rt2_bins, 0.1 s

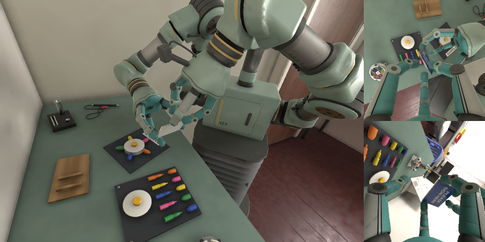R 439 -183 1035, 52 76 -39, 20 34 92, 74, tips 0 -44 147, 40 22 147, -40 22 147. L 459 -146 1114, 5 -41 -91, -52 -79 32, 24, tips 0 20 147, 17 -10 147, -17 -10 147. Base. Camera 770 -53 1324, -80 -22 -57, -32 94 10

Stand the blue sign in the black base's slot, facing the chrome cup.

0 128 128 128 128 128 128 148 128 128 128 128 128 128 129 128 127 128 127 124 124 130 128 212 128 128 128 128 128 128 128 128 128 128 128 128
